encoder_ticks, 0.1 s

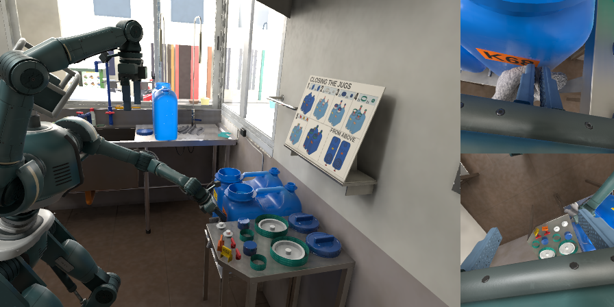R joints 162 2 -127 61 -16 108 -134, 352 -24 1316, 0 0 -100, 0 100 0, 110. L joints 59 29 -71 73 -154 62 64, 667 207 787, 66 14 -74, 21 -98 0, 9. Torso joints 344. Base. Camera 600 -972 1482, 7 95 -32, 100 -5 6
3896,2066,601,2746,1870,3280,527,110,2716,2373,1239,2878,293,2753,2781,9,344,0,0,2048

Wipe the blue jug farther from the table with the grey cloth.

3896,2066,601,2747,1870,3280,527,110,2706,2461,1253,3044,290,2824,2814,5,344,0,0,2048
